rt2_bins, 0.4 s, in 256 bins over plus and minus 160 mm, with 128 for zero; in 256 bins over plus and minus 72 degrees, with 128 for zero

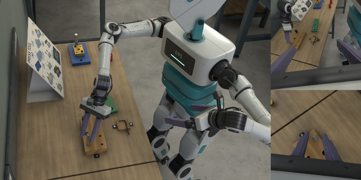R 643 25 95, 41 19 -89, 42 -91 0, 41. L 361 278 320, 9 -82 -57, -100 -5 -7, 128. Base. Camera 1033 856 1220, -45 -59 -68, -83 56 6

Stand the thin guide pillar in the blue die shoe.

0 128 128 124 128 128 128 254 128 128 128 128 128 128 0 128 128 128
